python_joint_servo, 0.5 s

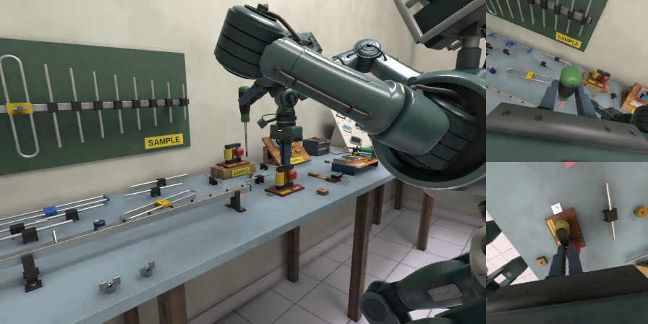R joints 127 8 -132 89 -48 63 164, 472 -44 101, 0 -1 -100, 95 -31 0, 7. L joints 121 36 -92 118 64 -87 -96, 507 110 306, 83 3 -55, 4 -100 0, 33. Torso joints 244. Base. Camera 4 739 323, 62 -75 -24, -77 -64 -2
right.servo_j([2.214, 0.145, -2.302, 1.549, -0.831, 1.102, 2.855])
right.gripper.move(0.007)
left.servo_j([2.117, 0.632, -1.603, 2.052, 1.118, -1.515, -1.670])
left.gripper.move(0.033)
torso.move(0.244)
base.move(0.000, 0.000, 0.000)

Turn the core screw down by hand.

right.servo_j([2.213, 0.148, -2.301, 1.554, -0.835, 1.098, 2.851])
right.gripper.move(0.022)
left.servo_j([2.118, 0.632, -1.602, 2.053, 1.118, -1.516, -1.669])
left.gripper.move(0.000)
